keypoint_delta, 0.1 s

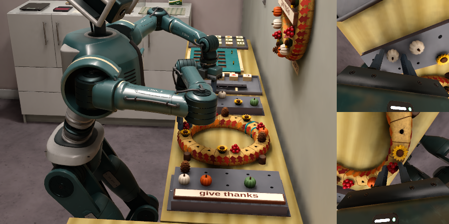R 59 708 1398, 0 100 0, -81 0 -58, 30. L 159 717 1704, 0 100 0, 77 0 -63, 46. Base. Camera 769, 0 43 90, 100 0 0

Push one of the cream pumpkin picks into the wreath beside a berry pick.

R500512500477500483523500517 L500502500 B500500500
